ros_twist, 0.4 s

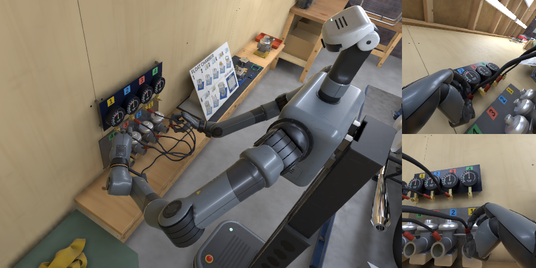R 595 18 114, 54 74 -40, 71 -14 69, 0, tips 17 35 108, 25 57 109, 6 45 63, -14 43 56. L 604 277 242, 71 -57 -42, -22 38 -90, 0, tips 17 -35 108, 25 -57 109, 6 -45 63, -14 -43 56. Base. Camera 10 736 1039, 35 -60 -72, -78 -61 14

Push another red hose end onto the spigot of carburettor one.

right_twist: {linear: {x: 0.011, y: 0.000, z: -0.009}, angular: {x: 0.00, y: 0.00, z: 0.00}}
right_gripper: {position: 0.000}
right_thumb: {thumb_x: 0.000, thumb_y: 0.000, thumb_z: 0.000}
right_index: {index_x: 0.000, index_y: 0.000, index_z: 0.000}
right_middle: {middle_x: 0.000, middle_y: 0.000, middle_z: 0.000}
right_ring: {ring_x: 0.000, ring_y: 0.000, ring_z: 0.000}
left_twist: {linear: {x: 0.015, y: 0.000, z: 0.003}, angular: {x: 0.00, y: 0.00, z: 0.00}}
left_gripper: {position: 0.000}
left_thumb: {thumb_x: 0.000, thumb_y: 0.000, thumb_z: 0.000}
left_index: {index_x: 0.000, index_y: 0.000, index_z: 0.000}
left_middle: {middle_x: 0.000, middle_y: 0.000, middle_z: 0.000}
left_ring: {ring_x: 0.000, ring_y: 0.000, ring_z: 0.000}
cmd_vel: {linear: {x: 0.000, y: 0.000}, angular: {z: 0.000}}
